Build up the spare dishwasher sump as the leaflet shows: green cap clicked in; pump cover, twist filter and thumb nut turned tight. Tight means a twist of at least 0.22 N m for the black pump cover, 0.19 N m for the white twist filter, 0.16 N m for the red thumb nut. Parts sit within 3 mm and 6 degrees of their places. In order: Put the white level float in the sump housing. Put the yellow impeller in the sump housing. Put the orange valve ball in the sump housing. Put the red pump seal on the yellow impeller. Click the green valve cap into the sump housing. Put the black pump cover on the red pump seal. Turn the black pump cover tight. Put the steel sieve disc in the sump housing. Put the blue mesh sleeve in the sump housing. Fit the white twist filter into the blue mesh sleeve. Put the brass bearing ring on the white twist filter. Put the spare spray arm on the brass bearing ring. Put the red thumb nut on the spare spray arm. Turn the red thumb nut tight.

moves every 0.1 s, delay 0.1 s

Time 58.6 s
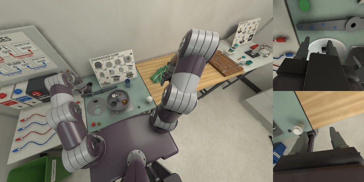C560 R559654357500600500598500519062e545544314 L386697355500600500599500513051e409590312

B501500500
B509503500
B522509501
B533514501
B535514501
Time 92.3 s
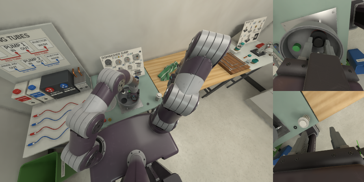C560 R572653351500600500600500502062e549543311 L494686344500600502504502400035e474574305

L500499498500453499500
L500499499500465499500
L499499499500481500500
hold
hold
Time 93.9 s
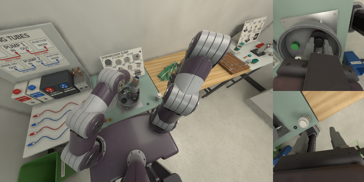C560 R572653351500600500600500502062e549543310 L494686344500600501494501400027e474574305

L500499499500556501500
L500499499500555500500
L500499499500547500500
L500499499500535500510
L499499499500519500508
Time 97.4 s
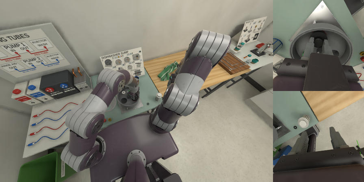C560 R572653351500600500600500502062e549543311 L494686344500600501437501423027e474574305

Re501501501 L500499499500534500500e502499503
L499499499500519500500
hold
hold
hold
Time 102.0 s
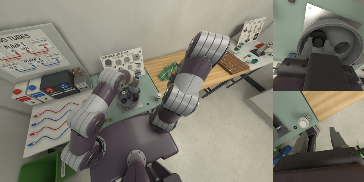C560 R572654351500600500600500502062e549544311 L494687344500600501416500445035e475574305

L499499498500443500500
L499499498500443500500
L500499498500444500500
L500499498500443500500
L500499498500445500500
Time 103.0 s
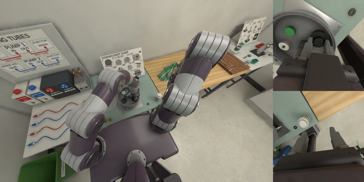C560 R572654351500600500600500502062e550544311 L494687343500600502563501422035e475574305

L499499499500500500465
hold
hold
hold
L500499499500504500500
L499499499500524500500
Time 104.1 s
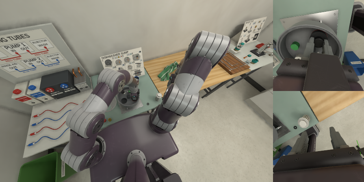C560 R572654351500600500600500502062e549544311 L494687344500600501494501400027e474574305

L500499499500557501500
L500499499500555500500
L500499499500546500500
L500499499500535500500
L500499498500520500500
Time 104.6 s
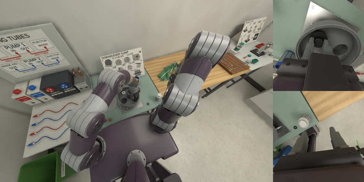C560 R572654351500600500600500502062e549544311 L494687344500600501414501449027e474575305

hold
hold
hold
L499499498500500500510
L499499498500500500508
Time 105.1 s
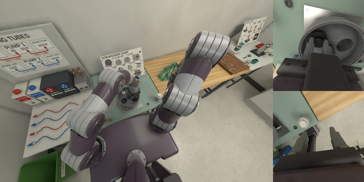C560 R572654351500600500600500502062e550544311 L494687344500600501406501465027e475575305

hold
hold
L499499499500487500500
L499499499500465500500
L499499499500449500500
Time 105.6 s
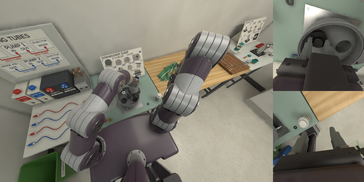C560 R572654351500600500600500502062e550544311 L494687344500600501412501453035e474575305

L499499498500444500500
L499499498500443500500
L499499498500442500500
L499499498500443500500
L500499498500444500500
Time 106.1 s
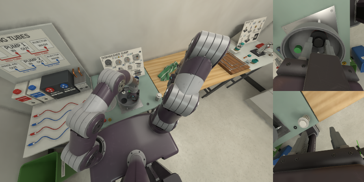C560 R572654351500600500600500502062e550544311 L494687344500600501495501400035e474575305

L500500498500449499500
L500500498501459499500
L499499498500473500500
L500498498500488500500
L500499499500497500500
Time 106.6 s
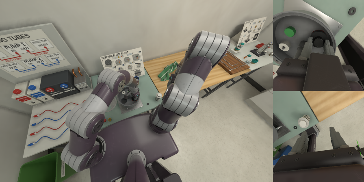C560 R572654351500600500600500502062e550544311 L494687343500600501563501422035e474574305

hold
L499499499500500500465
hold
hold
hold
L499499499500513500500
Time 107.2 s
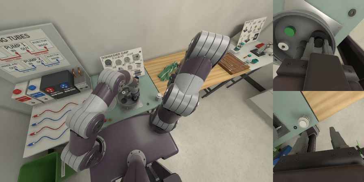C560 R572654351500600500600500502062e549544311 L494687343500600501563501423027e474574305

L499499499500535500500
L499499499500551500500
L499499499500557500500
L499499499500557500500
L499499499500557501500
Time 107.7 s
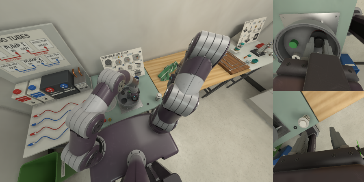C560 R572654351500600500600500502062e549544311 L494687344500600501505501400027e474574305

L499499499500552501500
L499499499500541500500
L499499499500526500500
L499499499500512500500
hold
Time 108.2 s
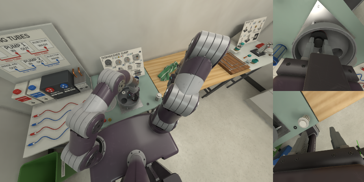C560 R572654351500600500600500502062e549544311 L494687344500600501431501428027e474575305

hold
L499499498501500500536
hold
L500499499
hold
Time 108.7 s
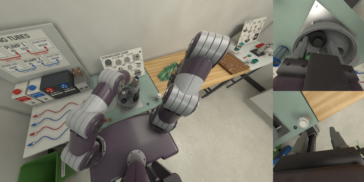C560 R572654351500600500600500502062e549544311 L494687344500600502429501430063e474574305

L500499499500497500500
L499499499500477500500
L499499498500456500500
L499499498500446500500
L499500498500449499500
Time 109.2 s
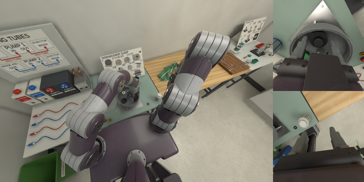C560 R572654351500600500600500502062e549544311 L494687344500600502454501411063e474575305

L499507498500468499500
L499512498500488500500
L500510499
hold
hold
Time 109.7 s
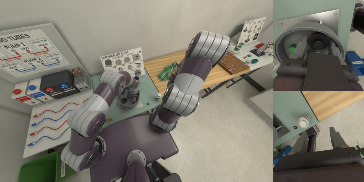C560 R572654351500600500600500502062e550544311 L494691344500600501502501400063e475577306

L499498499500500500460
L499499499500500500460
L499499499500500500460
L499499499500500500490
L499499499500501500490
L499499499500505500490
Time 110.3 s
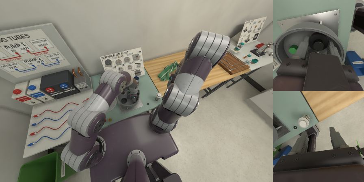C560 R572654351500600500600500502062e549544311 L494691344500600501502501400055e475578306

L499499499500509500500
L499499499500510500500
L499499499500509500500
L499499499500506500500
hold
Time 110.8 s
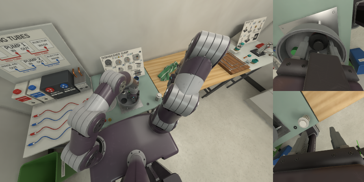C560 R572654351500600500600500502062e549544311 L494691344500600501490501401055e475578306

hold
hold
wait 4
L499499499500503500500
L499499499500505500500
L499499499500507500500
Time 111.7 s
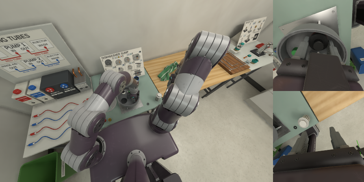C560 R572654351500600500600500502062e549544311 L494691344500600501487501401055e475578306

L499499499500508500500
hold
hold
hold
L500499499501501500510
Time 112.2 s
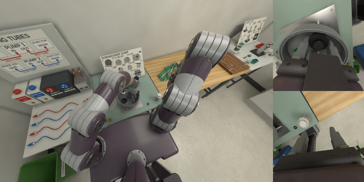C560 R572654351500600500600500502062e549544311 L494691344500600501480501402054e475578306

L500499499501501500509
hold
L499499498
hold
hold
L499496499
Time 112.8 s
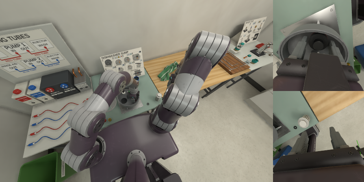C560 R572654351500600500600500502062e549544311 L494691344500600502479502402064e475577306

L499491499
L499480499
L499467499
L495458499500499500500
L487453500500497500500
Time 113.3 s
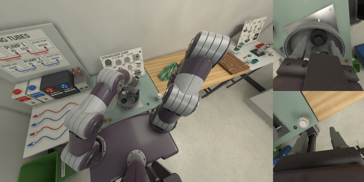C560 R572654351500600500600500502062e549544311 L493683344500600502479502402063e473572303

L474461502499494500475
L460476504499492500500
L451492505499490500500
L449505506499489500500
L449513505499489501500
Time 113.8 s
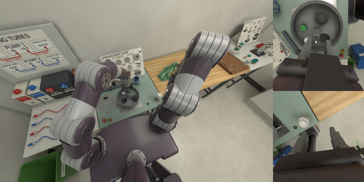C560 R572654351500600500600500502062e550544311 L478667346501600502490502400038e462560300

L449517505500489501500
L450517505500489501500
L449517505500488501500
L449518505500488500500
L449518505500489500500
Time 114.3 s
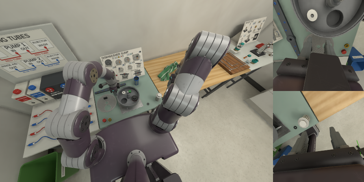C560 R572654351500600500600500502062e550544311 L452675349500600500511500401038e448564305

L450520505500490501500
L451523505501490501500
Re500501500 L458526504501491501500e474521514
L465530503500492501500
L477528501500494501500
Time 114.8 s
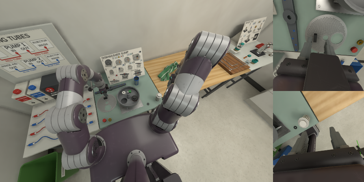C560 R572654351500600500600500502062e550544311 L428687353501600500529500404038e434574312

L488522500501497501500
L496513499
hold
hold
hold
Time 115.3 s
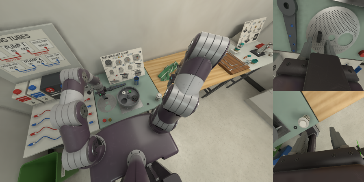C560 R572654351500600500600500502062e550544310 L422697353500600500534500406038e430582315

hold
L499504499
L499509498
L499514497
L499517497501500500500
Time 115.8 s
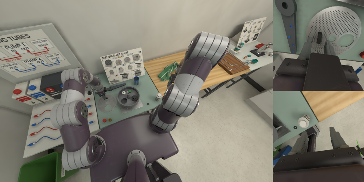C560 R572654351500600500600500502062e550544311 L422700353500600500534500406038e429584315

L499517499
L499516499
L499513499
L499510499
hold
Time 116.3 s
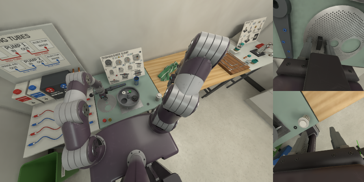C560 R572654351500600500600500502062e550544310 L421708353500600501534501406038e429591317

L500501499
L500499499
hold
L500499499500500500462
hold
hold
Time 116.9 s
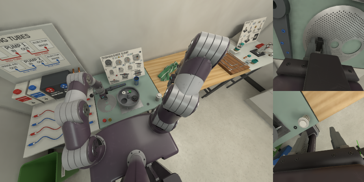C560 R572654351500600500600500502062e550544311 L421709353500600501534501406014e429592318

L499499499
L499498499
L499493499
L500485499
L500473499
L500461499
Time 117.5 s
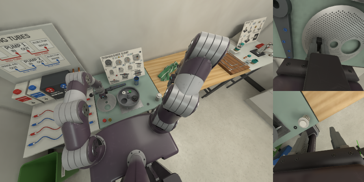C560 R572654351500600500600500502062e550544310 L421706353500600501534501406014e429589317

L499452498
L500448498
L501446499499501499500
L504447499499502499500
L511448499500506500500
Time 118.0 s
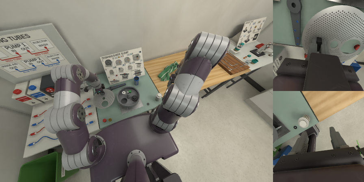C560 R572654351500600500600500502062e550544311 L422682353500600502533502406014e430571310

L520452500500511500500
L532461500499516500500
L542469500499521500500
L548482500499524499500
L551490500500526499500
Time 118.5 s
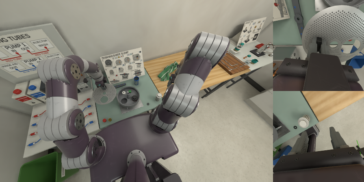C560 R572654351500600500600500502062e550544311 L435660353499600502511502401014e439556301

L553495500500527499500
L554496500500528499500
L553496500500527499500
L554497500500527500500
L553498500500527500500
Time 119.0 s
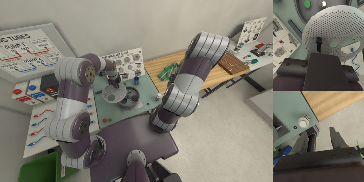C560 R572654351500600500600500502062e550544311 L462657354500600501464501407014e453556300

L552500500500527499500
L546503500500524499500
L538505500500519499500
L524508499500512499500
L512509499500507499500
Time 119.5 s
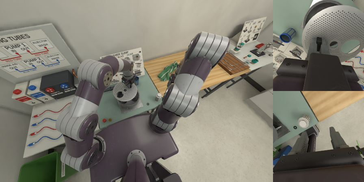C560 R572654351500600500600500502062e549544311 L487658354500600501427500431014e466561301

L504506499
L501502499
hold
hold
hold
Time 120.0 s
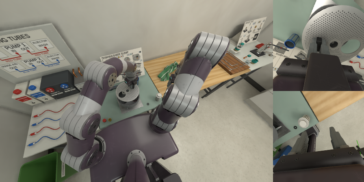C560 R572654351500600500600500502062e549544311 L490661355501600501423501436014e468563302

L499500498
L499502499
L499503499
L499503499
L500504499
L500504499
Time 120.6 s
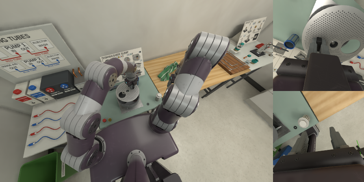C560 R572654351500600500600500502062e549544311 L490663355501600501423501436014e468564303

L499504498
L499504498
L499505499
L500504499
L499504499
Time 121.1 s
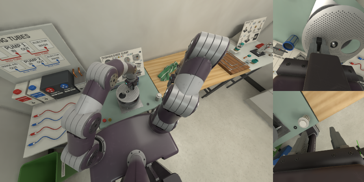C560 R572654351500600500600500502062e549544311 L490666355501600501423501436014e469565304

L499505498
L499505499
L500504499
L500504499
L500504498
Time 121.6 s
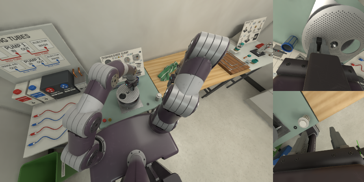C560 R572654351500600500600500502062e549544311 L490669355501600501423501436014e469567305

L499504498
L499505498
L499505499
L499505499
L499505499
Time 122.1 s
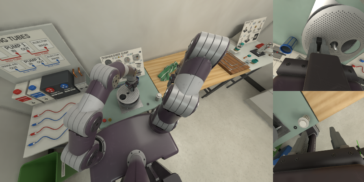C560 R572654351500600500600500502062e549544311 L490672355501600501423501436014e469569306

L499504498
L499504498
L500505498
L500505499
L499504499
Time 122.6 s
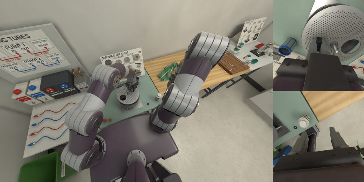C560 R572654351500600500600500502062e549544311 L490675355501600501423501436014e470571307

L499504499
L499504499
L500504499
L500504499
L499505498
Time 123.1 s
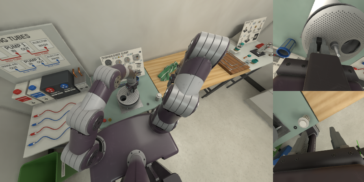C560 R572654351500600500600500502062e549544310 L490678355501600501423501436014e470573308

L499505498
L499505499
L500504499
L499504499
L499504498
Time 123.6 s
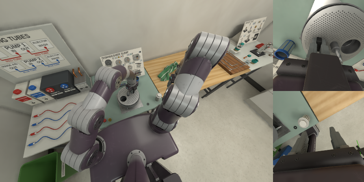C560 R572654351500600500600500502062e549544310 L490681355501600501423501436014e471575309

L499505498
L500505498
L500503499
hold
hold
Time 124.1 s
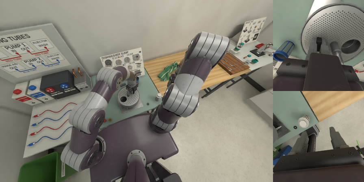C560 R572654351500600500600500502062e550544311 L490684355500600501423501436014e471577310

L500499499500500500500
hold
hold
L499499499
R499499498500500500516 L499499499500500500510
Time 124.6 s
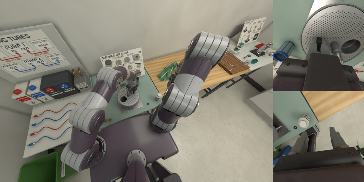C560 R572654351500600500600500502062e549544311 L490684355500600501423501436014e471577309

R496500500500498500500
R492502504500495500500
R483505510500490500500
R473508516500483500500
R465511521501478500500 L499496499
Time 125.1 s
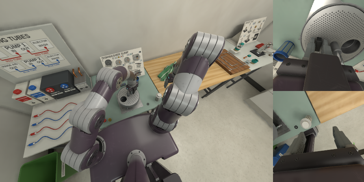C560 R567656354501600499599500513078e548545313 L490684355500600501423500436024e471577310

R460513525501475501500 L499490498
R457514527500473501500 L499478498
R456515527500472501500 L500464498
R457514526501472501500 L498453497500499500500
R457514526501472501500 L494448494500498500500
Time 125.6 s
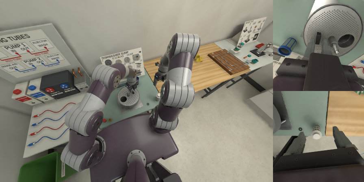C560 R546664368501600499583500556078e540551324 L490673355500600501423501436024e470571306

R457514527501472501500 L485449487500494500500
R457514528501473501500 L476456479500490500500
R457514527501473501500 L467468473499487500500
R456514528501472501500 L460481467499484500500
R457515528501472501500 L457491464499482501500
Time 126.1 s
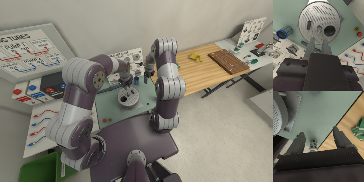C560 R523672383501600499545501589078e528562336 L479651346501600502435502424024e462553294

R457515528501473501500 L457497464499482501500
R459514526501474501500 L456500463498481500500
R462512524501475501500 L456502463498481500500
R470510519501480501500 L456502463499482501500
R479507512501487501500 L455501462499482501500
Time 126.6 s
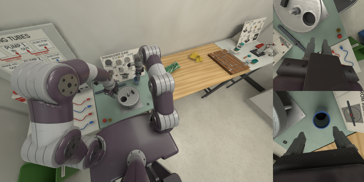C560 R503679397501600499499501600078e516576345 L457651328501600501463502407024e450543281

R489502506501493501500 L455501462499481501500
L456501463499481501500
L456501463499481501500
L457501463499482501500
L456502463499482501500
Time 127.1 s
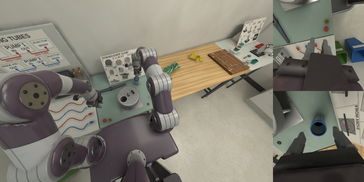C560 R499681400500600500490500600078e513581347 L433651309501600501496501400024e441538269

R500500499e500502500 L456502463499481501500e486494488
L456501463499481502500e485496489
L456501463499481502500e485498489
L457502464499482501500e484501490
L457501464499482501500e484502492
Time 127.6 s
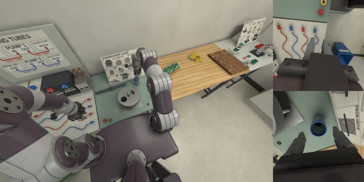C560 R499682400500600500491500600078e514582347 L410653291501600502530501405024e433537261

L456502463498481502500e482503493
L456502463498481502500e479504493
L457501464498482501500e477505493
L457501464499482501500e476506492
L456502463499481501500e474507490
